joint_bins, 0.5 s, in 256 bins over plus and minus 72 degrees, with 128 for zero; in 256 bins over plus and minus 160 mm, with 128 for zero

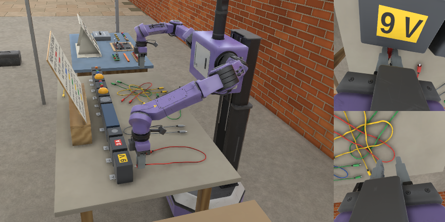R joints 135 88 51 129 -47 -115 77, 382 -339 945, 0 0 -100, 3 -100 0, 30. L joints 116 55 35 69 -40 -79 25, 556 493 844, 0 0 -100, 3 -100 0, 11. Torso joints 700. Base. Camera 744 1380 1569, -27 -84 -47, -96 28 5

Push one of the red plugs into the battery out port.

128 128 128 128 128 128 128 81 127 127 129 126 129 128 126 0 128 128 128 128
